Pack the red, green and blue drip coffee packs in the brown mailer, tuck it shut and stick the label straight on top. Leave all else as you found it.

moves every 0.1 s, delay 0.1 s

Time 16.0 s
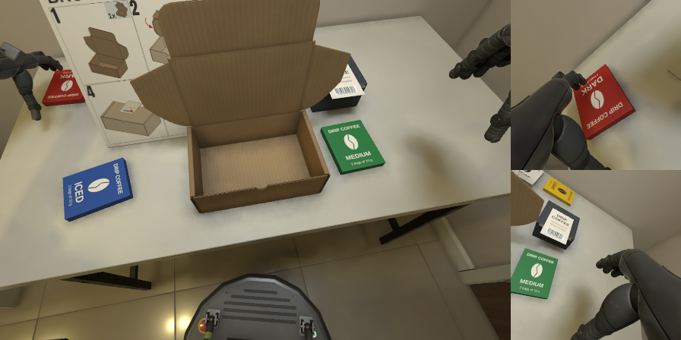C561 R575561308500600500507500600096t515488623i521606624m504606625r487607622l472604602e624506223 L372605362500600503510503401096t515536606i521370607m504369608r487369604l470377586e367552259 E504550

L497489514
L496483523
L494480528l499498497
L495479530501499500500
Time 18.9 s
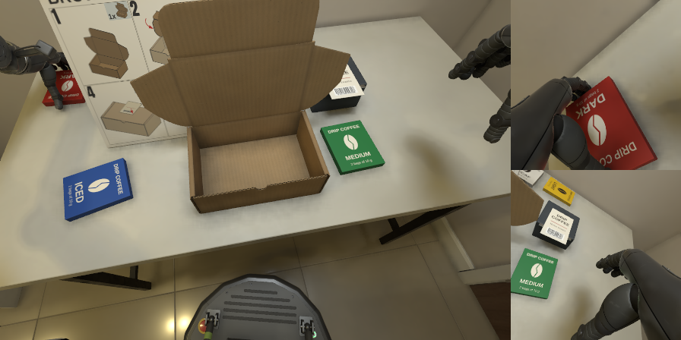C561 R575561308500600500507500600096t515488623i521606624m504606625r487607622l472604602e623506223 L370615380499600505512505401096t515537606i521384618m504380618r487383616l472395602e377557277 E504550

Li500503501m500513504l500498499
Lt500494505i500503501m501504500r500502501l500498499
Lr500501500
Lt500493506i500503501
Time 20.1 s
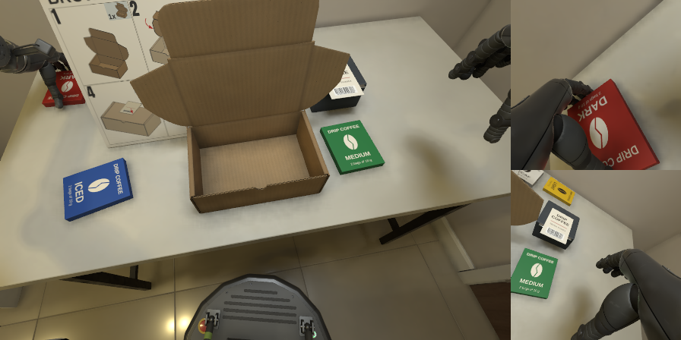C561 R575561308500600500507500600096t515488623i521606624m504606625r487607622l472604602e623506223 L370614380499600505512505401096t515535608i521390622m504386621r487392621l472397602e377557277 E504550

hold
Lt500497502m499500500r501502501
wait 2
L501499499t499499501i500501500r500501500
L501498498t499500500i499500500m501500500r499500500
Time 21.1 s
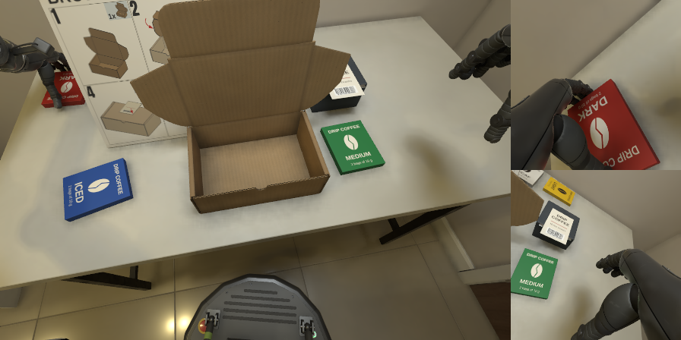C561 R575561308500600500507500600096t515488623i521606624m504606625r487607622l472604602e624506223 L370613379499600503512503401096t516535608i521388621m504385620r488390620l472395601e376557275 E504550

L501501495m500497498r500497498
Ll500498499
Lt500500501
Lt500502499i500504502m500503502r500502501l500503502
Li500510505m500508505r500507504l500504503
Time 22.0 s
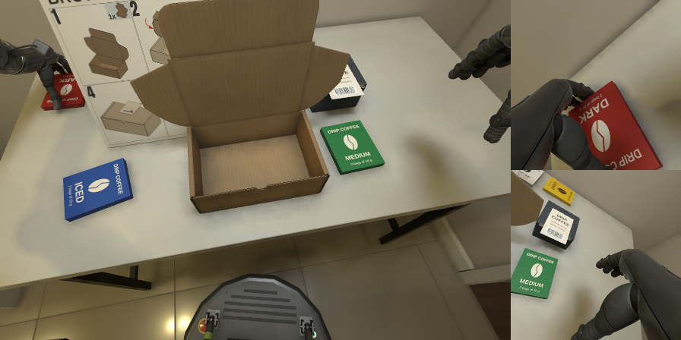C561 R575561308500600500507500600096t515488623i521606624m504606625r487607622l472604602e623506223 L370613378499600505511505401096t515536606i521391622m504389623r487394621l472397603e375557275 E504550

Lt500488509i500511504m500505500r500501500l500499500
Lt500487508
Lt500493503i500506502m500502500
Lt498502496i500507502m500500501r500504501
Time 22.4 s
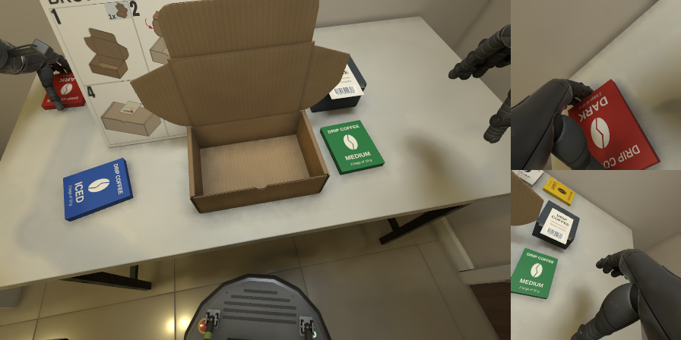C561 R575561308500600500507500600096t515488623i521606624m504606625r487607622l472604602e623506223 L370613378499600504511504401096t517527614i521389622m504390622r487392621l472396602e375557275 E504550

Li500511504r501502501
Lt497504496i500511504r501503501l500501500
Lt499497502m500502501r500502501l500502501
Lt500496504i500505502
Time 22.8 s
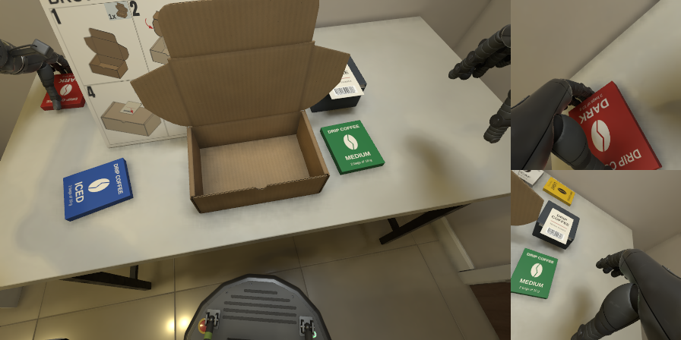C561 R575561308500600500507500600096t515488623i521606624m504606625r487607622l472604602e623506223 L370613378499600504512504401096t514534608i521394624m504391623r488394621l472398603e375557275 E504550

L500499500500500500500
hold
Lt501497502i499506502
hold
L500499499
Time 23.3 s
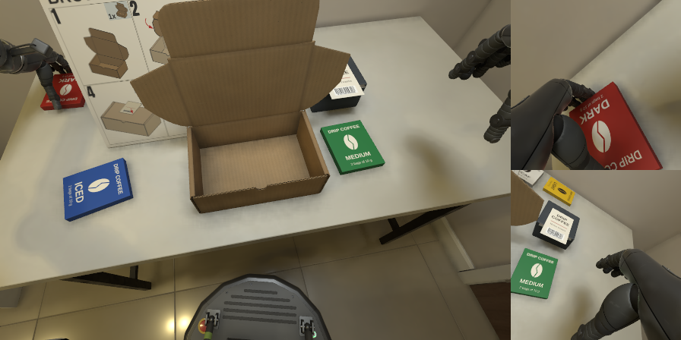C561 R575561308500600500507500600096t515488623i521606624m504606625r487607622l472604602e623506223 L370613378499600504512504401096t515534609i521394624m504392624r488396622l472398604e375556274 E504550

hold
L500499499
hold
hold
L500498499
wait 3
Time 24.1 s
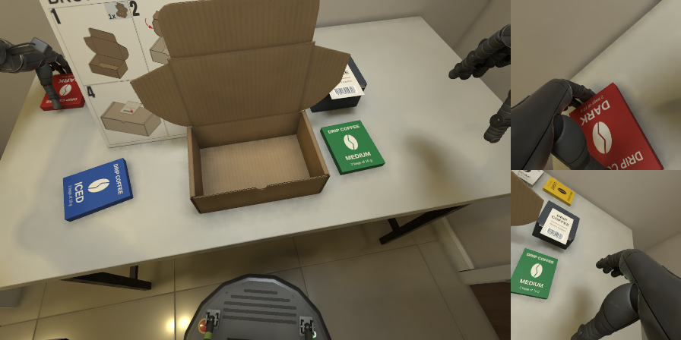C561 R575561308500600500507500600096t515488623i521606624m504606625r487607622l472604602e624506223 L370612378499600504512504401096t516534609i521395625m504392624r488396622l472398604e376556275 E504550

Lr500499500
Lt500498501i500502500r500499500
Lt500500499i500499500r500499500
Lt500501499m500499500l500499499
Lt500501499i500497499m500498499r500499499l500498498
Lt500502498i500496498m500496498r500498499l500497498
Lt499502498i500494497m500495497r500496498l500495497
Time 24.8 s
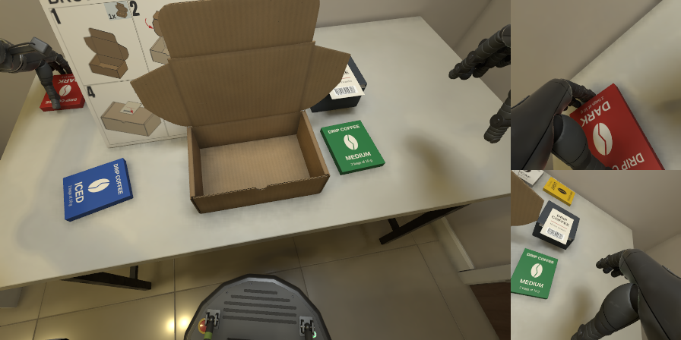C561 R575561308500600500507500600096t515488623i521606624m504606625r487607622l472604602e624506223 L370612378499600504512504401096t515536607i521395625m504391624r488395622l472398603e376556274 E504550

L501499499t500501499i500485491m500485490r500484491l500489493
Li501475483m500483488r500481488l499485488
Li500482487m500486490r500485490l499487489
Lt500499500m500493494r500493494
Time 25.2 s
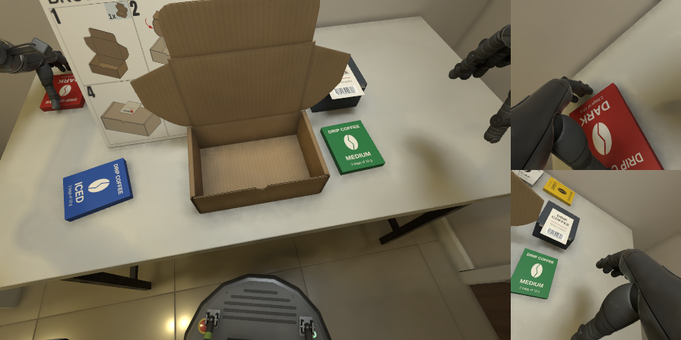C561 R575561308500600500507500600096t515488623i521606624m504606625r487607622l472604602e624506223 L370613378499600504512504401096t515537606i521377614m504375613r487378612l471384593e376556274 E504550

Li500497497r500494495l499493492
Ll499496495
L501500498l499497496
L501503495501500500500t500499501
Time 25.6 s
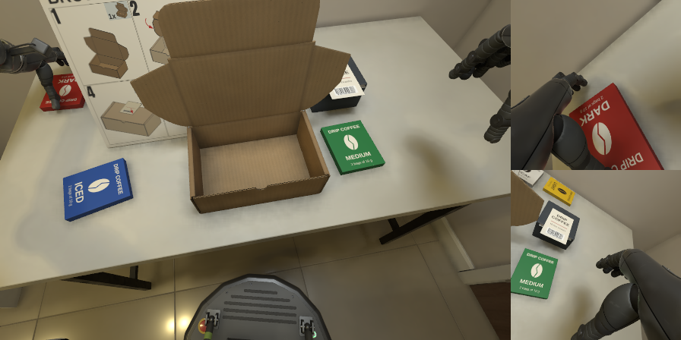C561 R575561308500600500507500600096t515488623i521606624m504606625r487607622l472604602e624506223 L370613378499600504512504401096t515536606i521371608m504371609r487371606l470377586e375556274 E504550

L501505493502501500500
L501504493
L501502495t500499501
Lt500499502
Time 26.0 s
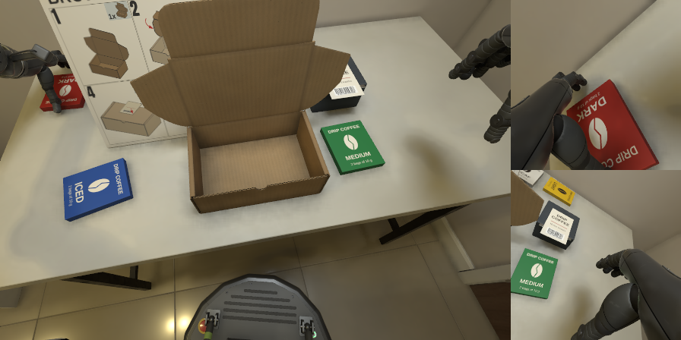C561 R575561308500600500507500600096t515488623i521606624m504606625r487607622l472604602e624506223 L371614376500600506511506401096t515536606i521371608m504371609r487370606l470378587e374557272 E504550

L500500499501500500500
Lt500500501i500503502m500500501r500502501l501502502
Lt500500499i500508506m500506505r500508506l502507507
Li500513510m500512510r500513510l501511510
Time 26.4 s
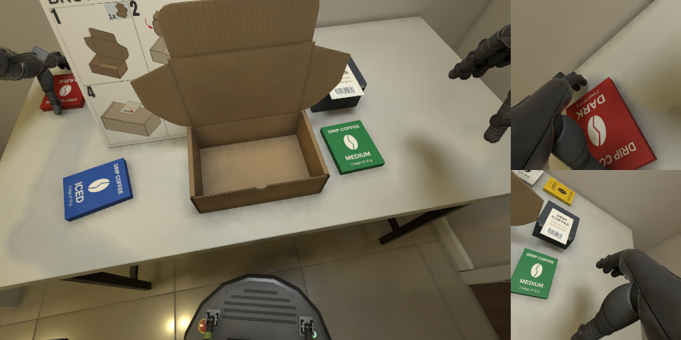C561 R575561308500600500507500600096t515488623i521606624m504606625r487607622l472604602e624506223 L371614376500600506511506401096t515536607i521374610m504372610r487373607l471382591e374557271 E504550

Li500512509m500512509r500512509l500505505
Lm500509507r500507505
Lt499496504i500498498m500497497r500501500l500496496
Lt500495504i500496496
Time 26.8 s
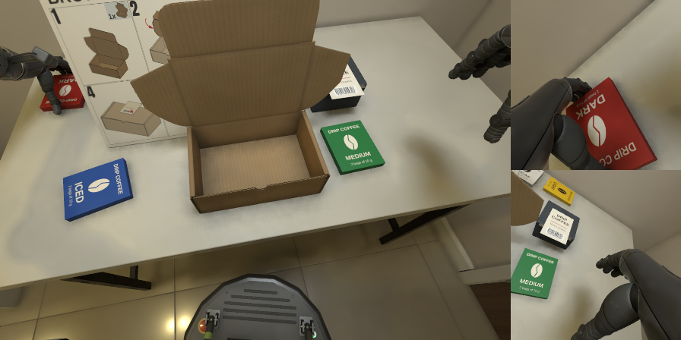C561 R575561308500600500507500600096t515488623i521606624m504606625r487607622l472604602e624506223 L371615376500600506511506401096t515537606i521385618m504383619r487384616l472387596e374557271 E504550

Lt500493506i500500499m500498498r500499500l500499499
Lt500493506r500502502l499501501
Li500503502
Lt500495503
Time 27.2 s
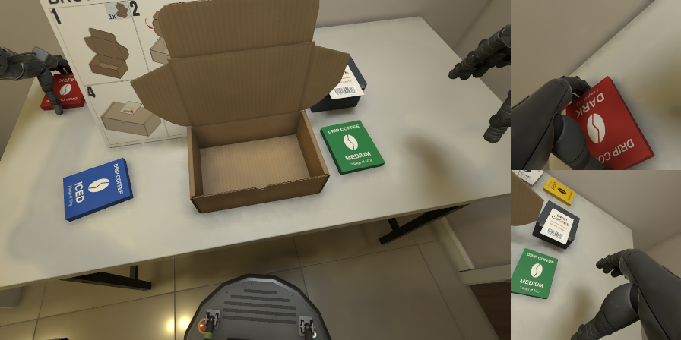C561 R575561308500600500507500600096t515488623i521606624m504606625r487607622l472604602e623506223 L371614376500600506511506401096t516531611i521384617m504380617r487384616l472389597e374557272 E504550

Lt499496503i500502502m500502501r500502501l500501500
Lt499496502i500504502m500503501r500503502l500502501
Lt499496502i500507503m500504502r500504502l500502501
Lt499494502i500507503m500504502r500502501l500501500
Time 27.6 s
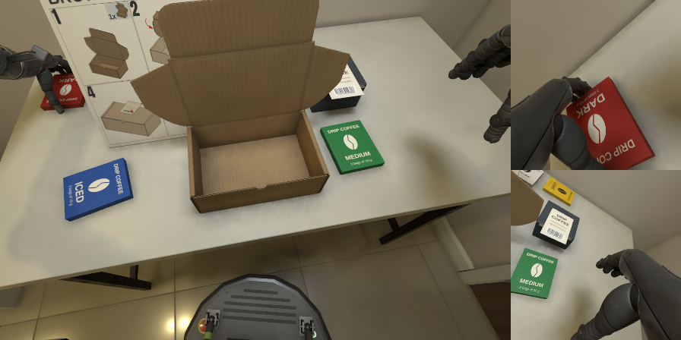C561 R575561308500600500507500600096t515488623i521606624m504606625r487607622l472604602e623506223 L371614376500600506511506401096t516526615i521385618m504383618r487386618l473393601e374557272 E504550

Lt499494502i500507503m500503502r500503501
Lt499493503i500508504m500503502r500503501l499499499
Lt499493503i500510505m500504502r500504501
Lt499492503i500512505m500505502l499499499
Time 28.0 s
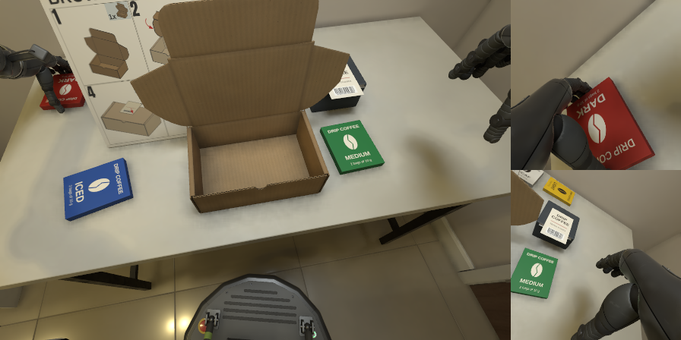C561 R575561309500600500507500600096t515488623i521606624m504606625r487607622l472604602e623506223 L371613376500600505511505401096t516523617i521386619m504386620r487387618l473396602e374557272 E504550

Lt498492503r500504501
L500501501t498491503i500513504
L500491500501500500500
L500480499500501500500
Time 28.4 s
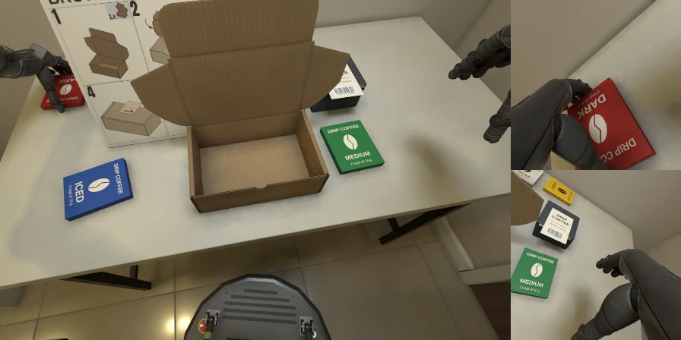C561 R575561308500600500507500600096t515488623i521606624m504606625r487607622l472604602e623506223 L371613376500600505511505401096t516522617i521387620m504387621r487388618l473398603e374557272 E504550

L500470496500503500500
L502468492500506500500
L503473486500512500500t497493502m500504501
L505477483500517500500
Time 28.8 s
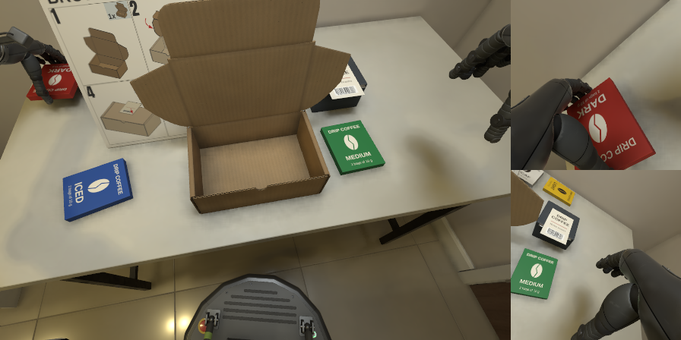C561 R575561308500600500507500600096t515488623i521606624m504606625r487607622l472604602e624506223 L371602373500600504503504400096t516521618i521386620m504387621r487387618l473398603e372553269 E504550

L505480481500520500500t497494501
L506481481500520500500
L505481480500520500500
L505481480500519500500t497494502m501505501r501505502
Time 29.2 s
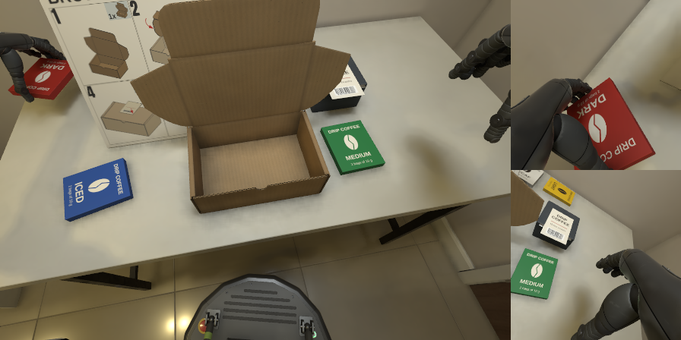C561 R575561308500600500507500600096t515488623i521606624m504606625r487607622l472604602e624506223 L373595366501600504476504403096t516521618i521386620m504387621r487387618l473398603e369552264 E504550

L505481481500518500500
L505483483500516499500
L504487487499513499500
L503490491499509500500
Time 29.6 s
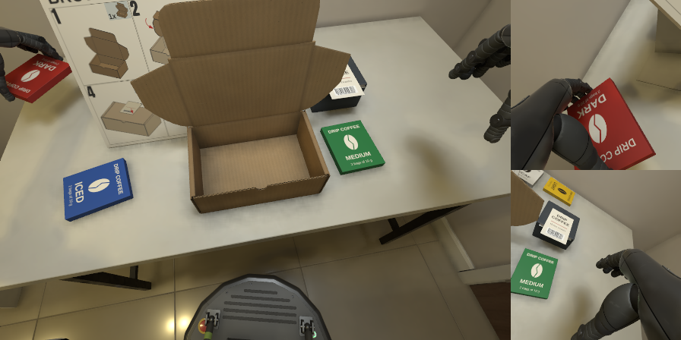C561 R575561308500600500507500600096t515488623i521606624m504606625r487607622l472604602e624506223 L375590360502600504457505410096t516522618i521387620m504387621r488388618l473397603e368551261 E504550

L502494495500505500500
L501497498t498493502r500506502
hold
hold
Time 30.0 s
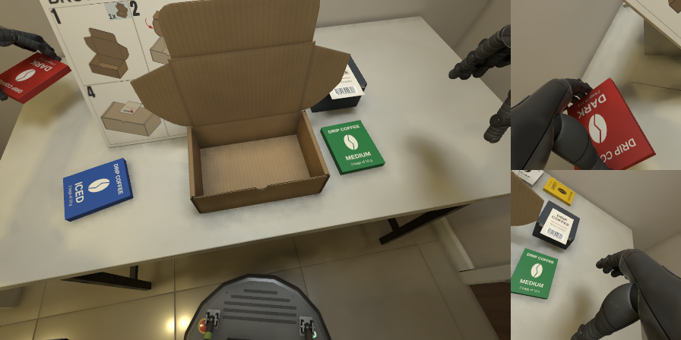C561 R575561308500600500507500600096t515488623i521606624m504606625r487607622l472604602e624506223 L375588358503600504452505413096t516522618i521387620m504387621r488388619l473397603e368551261 E504550

hold
B497497503
L501498499 B489489510
B478479519
B469470527
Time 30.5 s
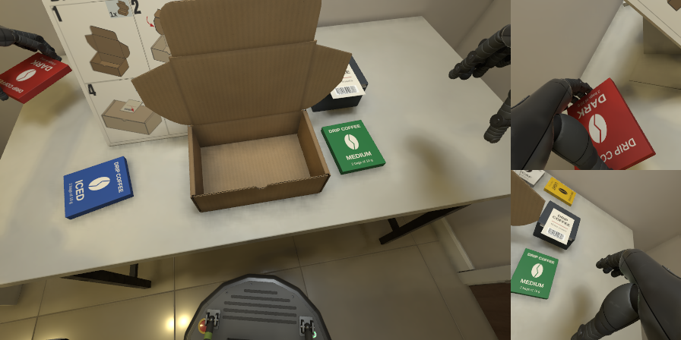C562 R575561308500600499507501600096t515488623i521606624m504606625r487607622l472604602e626506220 L376589358503600503452504412096t516522618i521387620m504387621r488388619l473397603e370551256 E504550

Li499513504r500507502 B461462534
Lm500505502 B457457539
B455455541
B456456540
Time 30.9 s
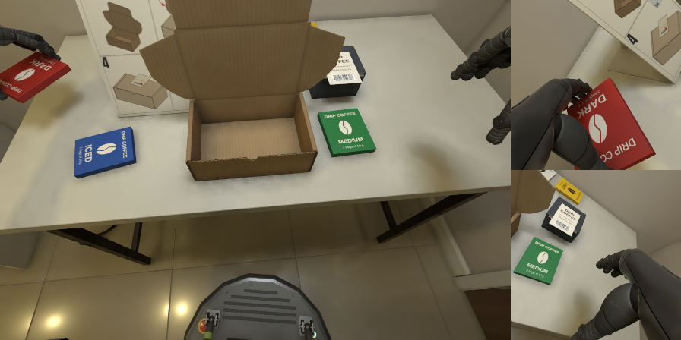C561 R575561308500600500507500600096t515488623i521606624m504606625r487607622l472604602e625506222 L375588358502600504452505412096t516522618i521387620m504388621r488388619l473397603e368551260 E504550

B459459537
B465465532
B471472526
B480482517
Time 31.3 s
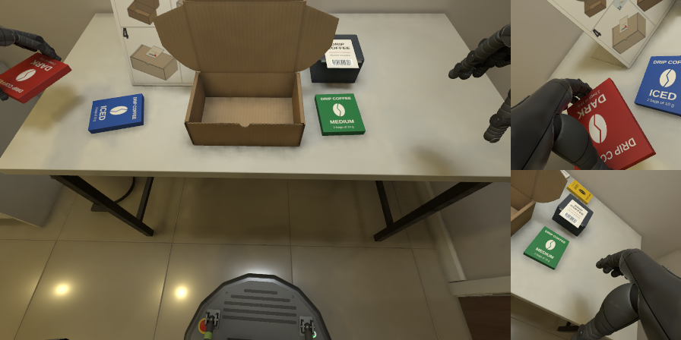C561 R575561309500600500507500600096t515488623i521606624m504606625r487607622l472604602e624506223 L375588359502600504452505412096t516522618i521387620m504388622r487388619l473397603e368551259 E504550

L499501502499500500500 B492492507
Lt498494502i500512504m500505501r501506502
hold
hold
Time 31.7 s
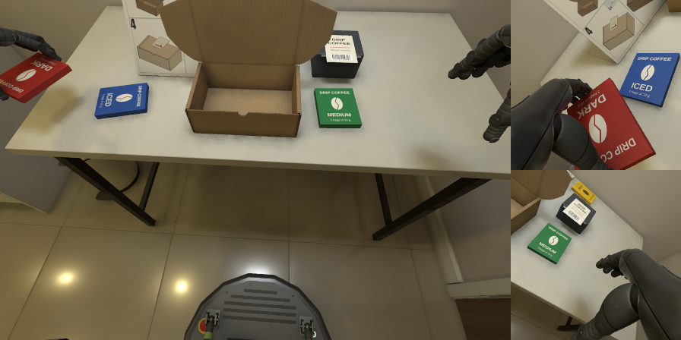C561 R575561309500600500507500600096t515488623i521606624m504606625r487607622l472604602e623506223 L375589359502600503452504412096t516522617i521387620m504388622r488389619l473397603e368551262 E504550

hold
Lt497494502
hold
hold
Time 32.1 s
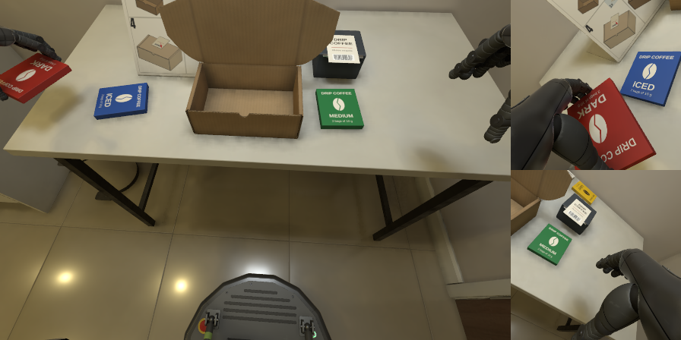C561 R575561308500600500507500600096t515488623i521606624m504606625r487607622l472604602e624506223 L375588358502600503452504412096t516522617i521387620m504388622r488389619l473396603e368551261 E504550

hold
hold
hold
E501499
E512485
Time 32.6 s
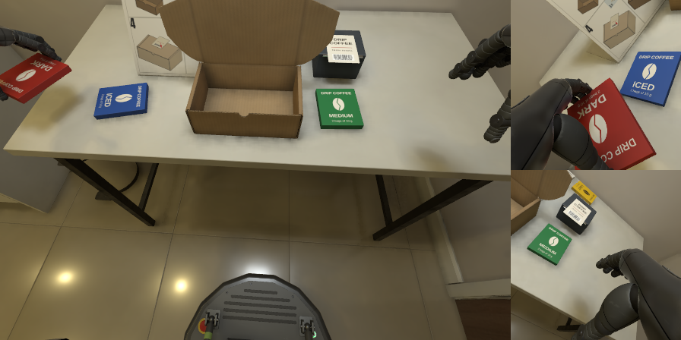C561 R575561308500600500507500600096t515488623i521606624m504606625r487607622l472604602e624506223 L375588359502600503452504412096t516522617i521387620m504388622r488389619l472396602e368551261 E504550

E531463
E548444
E549444
E534461
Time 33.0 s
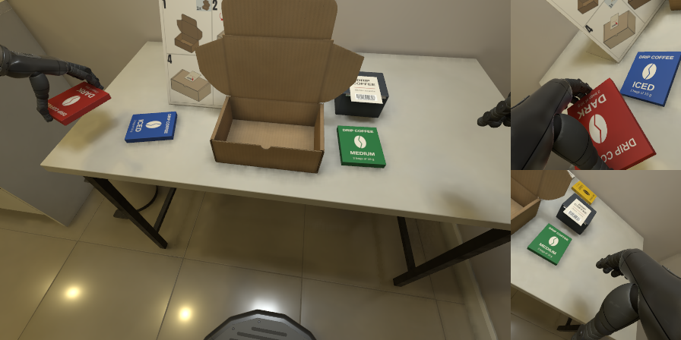C551 R586565294500600500522500597096t515488623i521606624m504606625r487607622l472604602e621509201 L396592373503600503439504421096t516522617i521387620m504388622r488389619l472396602e374555278 E513540

hold
hold
hold
hold
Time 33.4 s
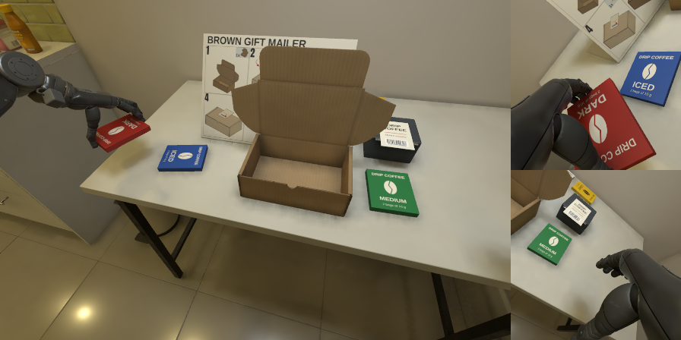C547 R590567287500600500528500596096t515488623i521606624m504606625r487607622l472604602e619511193 L405594378503600502435504424096t516522617i521387620m504388622r488389619l472396602e378556285 E516536

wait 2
L511498497500503500500
L524498494500507500500
L539497491500512500500
L548497489500515500500
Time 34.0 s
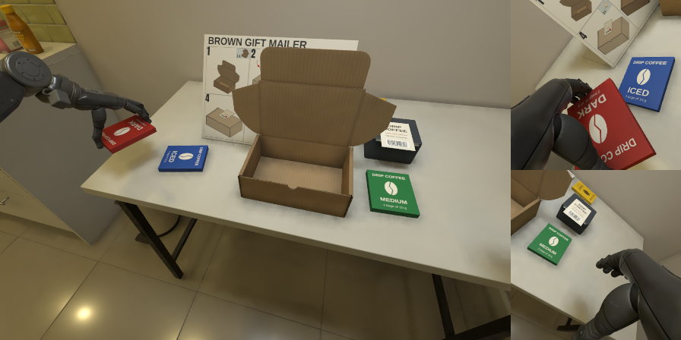C547 R590567287500600500528500596096t515488623i521606624m504606625r487607622l472604602e620511193 L412594377503600502429504430096t516522617i521387620m504388622r488389619l472396602e378557286 E516536

L554497487500517500500
L556498485500518500500
L555497483500518500500e509501510
L554497483500517500500e510499511
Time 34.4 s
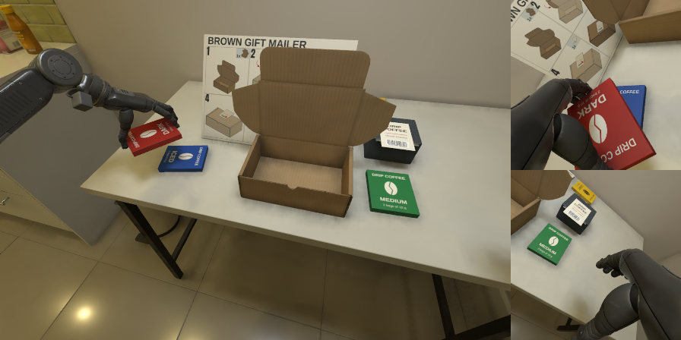C547 R590567287500600500528500596096t515488623i521606624m504606625r487607622l472604602e619511193 L433593371503600501414504449096t516522617i521387620m504388622r488389619l472396602e382558290 E516536

L554496482500517499500
L554497482500517499500
L555496481500518499500
L555497482500517500500
